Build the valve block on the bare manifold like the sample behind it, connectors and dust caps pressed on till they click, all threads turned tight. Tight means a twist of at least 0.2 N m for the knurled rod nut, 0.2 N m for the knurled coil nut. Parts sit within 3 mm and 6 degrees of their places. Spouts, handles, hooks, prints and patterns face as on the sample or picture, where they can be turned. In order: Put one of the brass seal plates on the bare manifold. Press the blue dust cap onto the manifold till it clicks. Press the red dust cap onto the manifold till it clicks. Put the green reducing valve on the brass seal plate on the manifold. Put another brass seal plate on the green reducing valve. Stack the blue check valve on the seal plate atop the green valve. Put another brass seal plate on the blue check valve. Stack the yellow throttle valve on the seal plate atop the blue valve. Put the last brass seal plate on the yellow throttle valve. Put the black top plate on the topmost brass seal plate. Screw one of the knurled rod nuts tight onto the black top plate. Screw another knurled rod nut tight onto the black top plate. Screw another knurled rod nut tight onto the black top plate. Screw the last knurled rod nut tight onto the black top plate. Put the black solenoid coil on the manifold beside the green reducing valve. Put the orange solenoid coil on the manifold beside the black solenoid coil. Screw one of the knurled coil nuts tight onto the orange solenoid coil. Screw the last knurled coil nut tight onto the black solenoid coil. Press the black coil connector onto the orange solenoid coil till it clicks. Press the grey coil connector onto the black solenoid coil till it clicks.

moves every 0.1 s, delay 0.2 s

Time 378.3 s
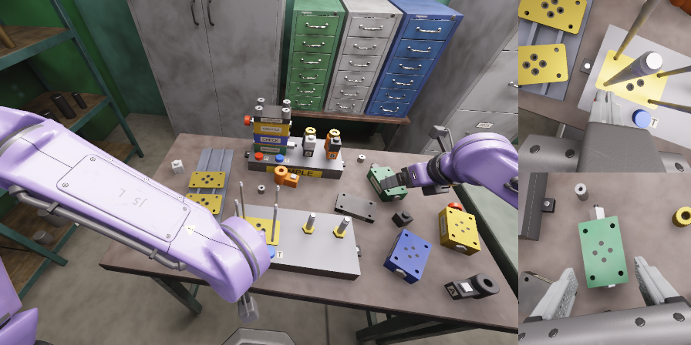C548 R594615344493588547599500514077e633576243 L489613301497588548600500507001e419524287

L498497502499500500500
R500501501 L498494502498500499532
L498493501498500499500
hold
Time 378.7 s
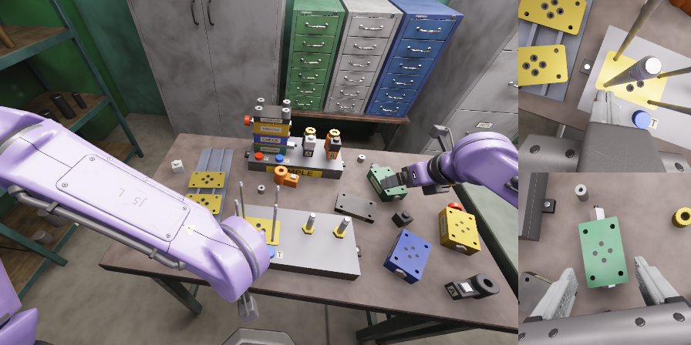C548 R594615344493588547599500514077e633576243 L489613301497588548600500507002e419524287

hold
L500499499499500500500e499503503
L500500497495499500500
L500502495491499500500
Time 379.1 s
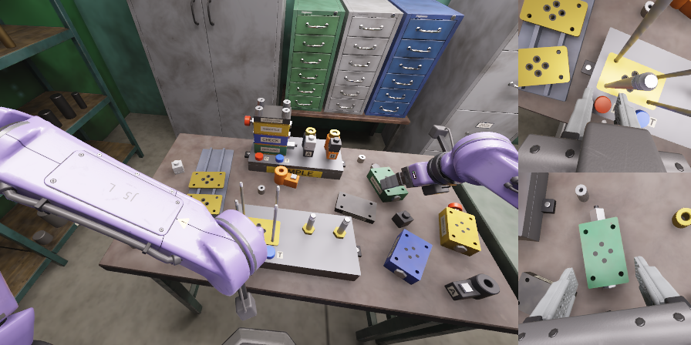C548 R594615344493588547599500514077e634576243 L489612301497589546600499507032e417524286

L500507494490500500500
L500512495492500500500
L500515497
L501513498
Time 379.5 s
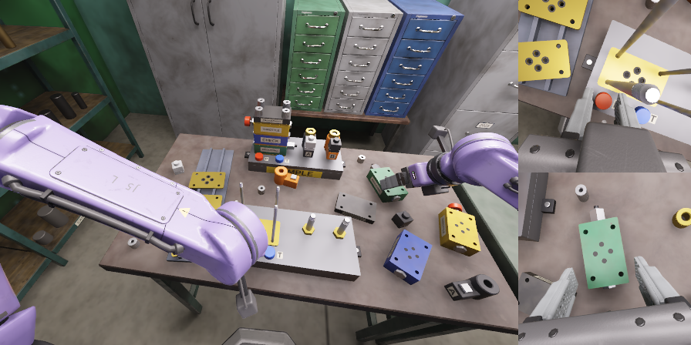C548 R594616344493588547599500514077e634576243 L489613299497592539600500507032e415526288

L500509499
hold
L500502500500500499500
L500500500500500499468
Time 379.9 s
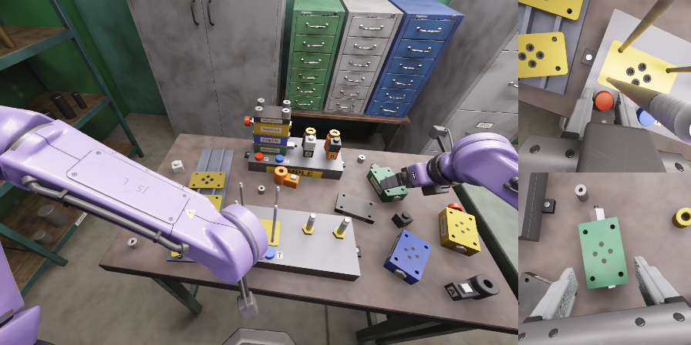C548 R594616344493588547599500514077e633576243 L489617299497593536600500507032e417528290

L500500500
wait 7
L500499500
hold
L500498500
L500498500500500500500e498503501
hold
hold
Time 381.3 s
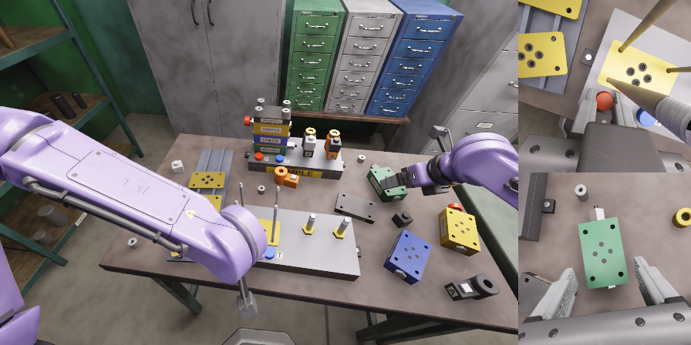C548 R594616344493588547599500514077e633576243 L489617299498593536600500507024e416528290

hold
hold
L500488500500500500540
R500500500500501500500 L500475500500500500540
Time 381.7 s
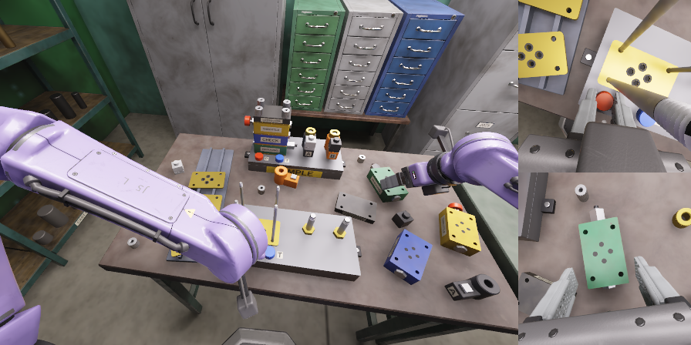C548 R594615344493588547599500514077e634576243 L489617299497593536600500507024e416528290

R500498501500507500500 L499455499500500500540e483488480
R501497502500514500500 L499443499500500500518e480487476
R501497505500520500500 L499434500500501500500e479488474
R502497506500524500500 L499429502499502500500e481488473
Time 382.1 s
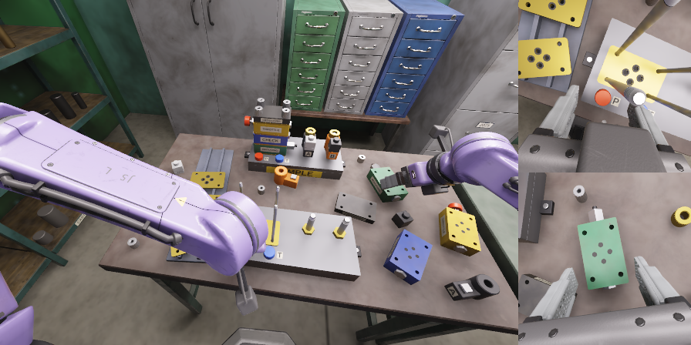C548 R594615344495588547599500510077e633576243 L489608299497593536600500507078e413526287

R502498506500525500500 L499428503498504500500e484491476
R502498505500526500500 L498427505497506500500e487493480
R502498505500526500500 L497429509495509500500e490496486
R502498505500526500500 L496431513493512500500e493499492
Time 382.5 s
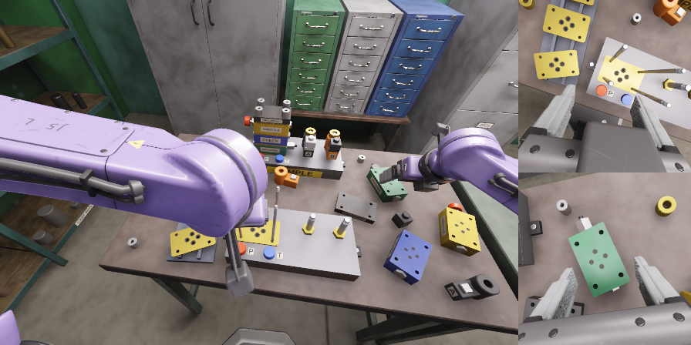C548 R595615346507588546599500484077e633576248 L489585300499594535600500505078e407523279

R502498505500526499500 L495441518492516501500e497502500
R502499505500526499500 L494452521490519502500e500505506
R502499505500526500500 L493467523490521502500e502508512
R502498505500526500500 L492480524489521503500e503510516
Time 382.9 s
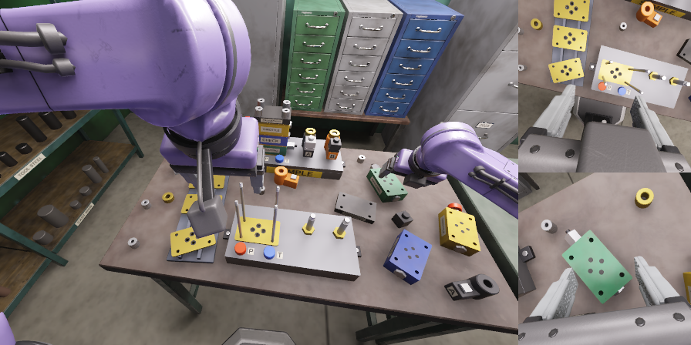C548 R595614348520588542590500456077e631577254 L488564304503596528600500491078e404522275

R501499504500526500500 L492492524489522503500
R501499504500526500500 L492500525489522504500
R501499504500526500500 L492508524489522505500
R501499503500526500500 L491513525490522506500
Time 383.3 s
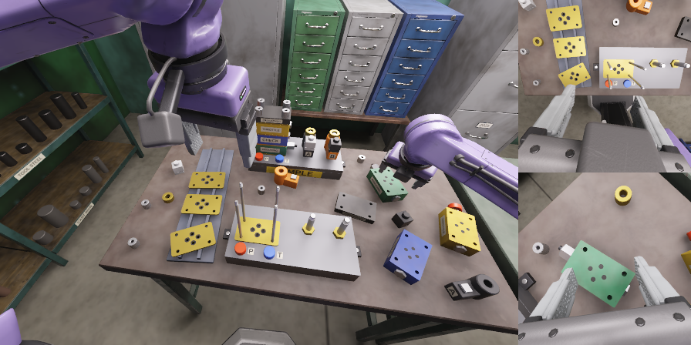C548 R596614349532588535574500432077e628576262 L485557311505599515594500467078e405525280

R501499503500526500500 L491518524490523506500
R501499503500525499500 L490522525491523506500e509518522
R500499503500525499500 L490526524491522507500e510519523
R500499503500526500500 L489530525491522508500
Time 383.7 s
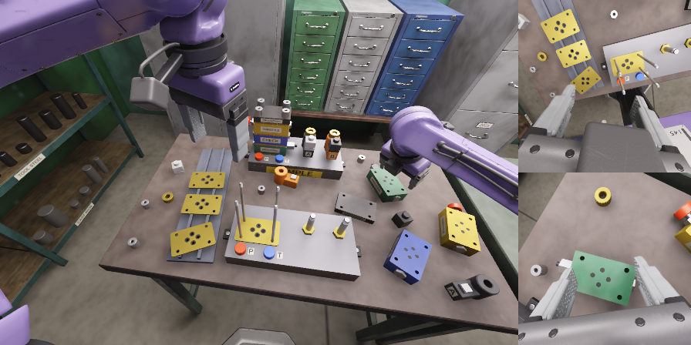C548 R596614350540589524551500414077e624574269 L482561319501600502583500444078e407529286

R500499503500526500500e485494520 L489533525492522509500
R500499503500526500500 L489535525493522509500
R500499503500526500500 L489538525493522509500
R499499503500526500500 L489540526494522509500
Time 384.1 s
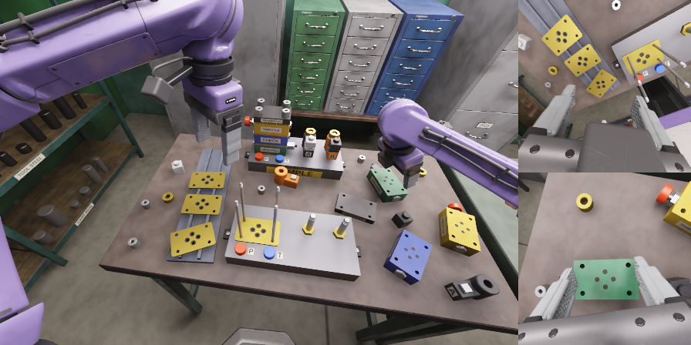C548 R597614351545588511524500403077e619571275 L479571327492599492566500425078e410535293

R499500503500526500500 L489543526494523510500
R499499503501525500500 L489545527495523511500
R499499502500525500500 L489548527496523511500e515520515
R498499502500525500500 L489550527497522511500e514522514
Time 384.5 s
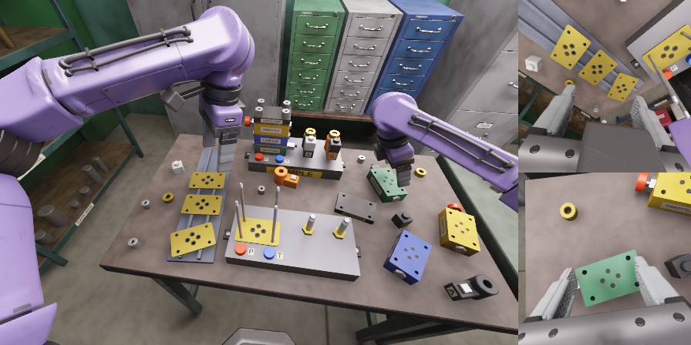C548 R596614352547588498495500400077e614568281 L475584336479597489546499411078e414542299

R498499503500526500500 L488553527498522511500e513522513
R498500503500526500500 L488554527498522511500
R498500503500526500500 L489552526499520510500
R498500503500525500500 L491547522499518509500
